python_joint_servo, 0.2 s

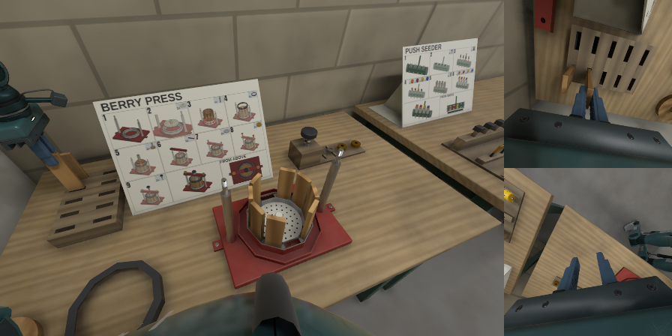R joints 125 67 -110 74 -80 106 -65, 456 -493 284, 0 0 -100, -95 31 0, 33. L joints 117 70 -123 73 101 -85 -65, 467 531 153, 1 0 -100, -91 -42 -1, 9. Torso joints 358. Base. Head 5 43. Camera 112 7 491, 73 6 -68, 8 -100 0
right.servo_j([2.184, 1.167, -1.919, 1.297, -1.400, 1.847, -1.142])
right.gripper.move(0.033)
left.servo_j([2.037, 1.213, -2.139, 1.272, 1.763, -1.488, -1.133])
left.gripper.move(0.009)
torso.move(0.358)
base.move(0.000, 0.000, 0.000)
head.move(0.080, 0.751)

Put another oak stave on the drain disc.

right.servo_j([2.184, 1.168, -1.919, 1.298, -1.400, 1.848, -1.142])
left.servo_j([2.131, 1.235, -2.088, 1.334, 1.741, -1.623, -1.082])
left.gripper.move(0.000)
